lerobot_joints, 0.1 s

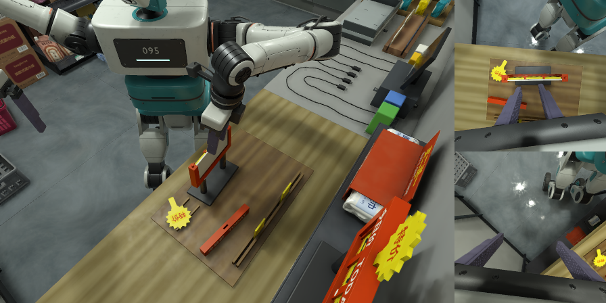R joints -14 129 29 106 -51 89 -149, 381 -335 260, 0 0 -100, 0 100 0, 128. L joints 119 47 -97 99 -59 98 -61, 418 196 241, -9 -15 -99, -91 42 2, 40. Torso joints 295. Base. Camera 868 224 796, -60 0 -80, 0 100 0
{"right_j1.pos": -13.6, "right_j2.pos": 129.4, "right_j3.pos": 28.7, "right_j4.pos": 106.2, "right_j5.pos": -50.6, "right_j6.pos": 88.6, "right_j7.pos": -149.5, "right_grip.pos": 100, "left_j1.pos": 119.4, "left_j2.pos": 47.1, "left_j3.pos": -96.9, "left_j4.pos": 98.6, "left_j5.pos": -58.7, "left_j6.pos": 97.8, "left_j7.pos": -60.5, "left_grip.pos": 32, "t1.pos": 294.7, "forward.pos": 0.0, "left.pos": 0.0, "turn_left.pos": 0.0}

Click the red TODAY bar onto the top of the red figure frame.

{"right_j1.pos": -13.6, "right_j2.pos": 129.4, "right_j3.pos": 28.7, "right_j4.pos": 106.1, "right_j5.pos": -50.5, "right_j6.pos": 88.7, "right_j7.pos": -149.5, "right_grip.pos": 100, "left_j1.pos": 117.5, "left_j2.pos": 44.2, "left_j3.pos": -100.2, "left_j4.pos": 93.4, "left_j5.pos": -62.7, "left_j6.pos": 95.6, "left_j7.pos": -50.5, "left_grip.pos": 29, "t1.pos": 294.6, "forward.pos": 0.0, "left.pos": 0.0, "turn_left.pos": 0.0}
